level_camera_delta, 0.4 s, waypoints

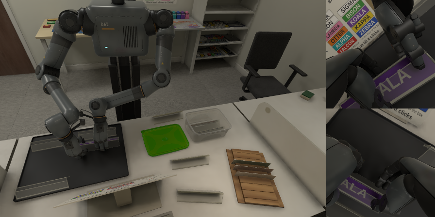R -351 774 521, 4 79 61, 22 59 -78, 28, tips 16 23 123, 25 64 124, 6 70 124, -13 41 61. L -271 790 538, 1 100 -3, -24 4 97, 46, tips 16 7 123, 24 -56 123, 6 -56 122, -13 -56 119. Base. Camera 814, 5 68 73, 100 -7 0

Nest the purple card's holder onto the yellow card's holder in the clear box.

R500499500500500500501t500499500i500501500m500501500r500500500 L500500500500500500483t501490501i500505498m500504498r500506497 B500500500
